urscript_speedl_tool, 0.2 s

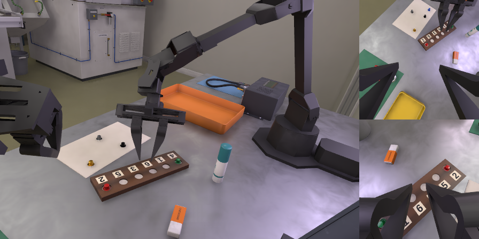R -28 313 418, 1 78 -62, -100 1 0, 22. L -159 190 234, 14 85 50, 99 -12 -7, 66. Camera 369, 6 46 89, 99 -14 0

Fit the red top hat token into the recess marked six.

speedl(in_tool([0.087, 0.139, 0.084, -0.16, 0.02, 0.20]), a=5) # right
rq_move(170) # right
speedl(in_tool([0.000, 0.000, 0.000, 0.00, 0.00, 0.00]), a=5) # left
rq_move(0) # left
